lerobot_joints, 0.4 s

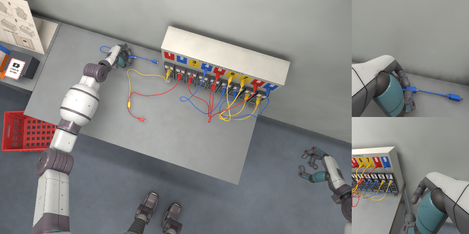R joints 39 71 -35 97 99 -49 19, 652 -403 264, -8 59 -80, 100 5 -7, 13, tips 24 35 133, 26 82 135, 9 55 93. L joints 35 38 -18 60 58 -35 31, 826 506 17, 33 -50 -80, -84 -54 -1, 0, tips 24 -50 132, 26 -80 134, 9 -56 79. Torso joints 566. Base. Camera 463 57 1286, 14 7 -99, 43 -90 -1
{"right_j1.pos": 39.3, "right_j2.pos": 70.9, "right_j3.pos": -35.2, "right_j4.pos": 96.9, "right_j5.pos": 98.8, "right_j6.pos": -49.1, "right_j7.pos": 19.0, "right_grip.pos": 11, "right_thumb_x.pos": 24.4, "right_thumb_y.pos": 34.8, "right_thumb_z.pos": 133.1, "right_index_x.pos": 25.7, "right_index_y.pos": 81.8, "right_index_z.pos": 135.1, "right_middle_x.pos": 8.8, "right_middle_y.pos": 54.5, "right_middle_z.pos": 93.0, "left_j1.pos": 35.3, "left_j2.pos": 38.4, "left_j3.pos": -18.3, "left_j4.pos": 59.7, "left_j5.pos": 57.6, "left_j6.pos": -34.6, "left_j7.pos": 31.0, "left_grip.pos": 0, "left_thumb_x.pos": 24.2, "left_thumb_y.pos": -49.7, "left_thumb_z.pos": 132.1, "left_index_x.pos": 26.1, "left_index_y.pos": -80.2, "left_index_z.pos": 133.9, "left_middle_x.pos": 8.8, "left_middle_y.pos": -55.9, "left_middle_z.pos": 78.7, "t1.pos": 566.4, "forward.pos": 0.0, "left.pos": 0.0, "turn_left.pos": 0.0}

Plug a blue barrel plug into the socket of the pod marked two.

{"right_j1.pos": 39.3, "right_j2.pos": 70.9, "right_j3.pos": -35.2, "right_j4.pos": 96.9, "right_j5.pos": 98.8, "right_j6.pos": -49.1, "right_j7.pos": 19.0, "right_grip.pos": 11, "right_thumb_x.pos": 24.5, "right_thumb_y.pos": 34.9, "right_thumb_z.pos": 133.1, "right_index_x.pos": 25.3, "right_index_y.pos": 82.5, "right_index_z.pos": 134.9, "right_middle_x.pos": 8.0, "right_middle_y.pos": 54.2, "right_middle_z.pos": 92.8, "left_j1.pos": 35.4, "left_j2.pos": 39.9, "left_j3.pos": -19.2, "left_j4.pos": 61.9, "left_j5.pos": 57.2, "left_j6.pos": -35.5, "left_j7.pos": 33.6, "left_grip.pos": 0, "left_thumb_x.pos": 24.1, "left_thumb_y.pos": -50.3, "left_thumb_z.pos": 131.6, "left_index_x.pos": 26.1, "left_index_y.pos": -80.2, "left_index_z.pos": 134.8, "left_middle_x.pos": 8.8, "left_middle_y.pos": -54.7, "left_middle_z.pos": 83.2, "t1.pos": 566.3, "forward.pos": 0.2, "left.pos": 0.0, "turn_left.pos": 0.0}
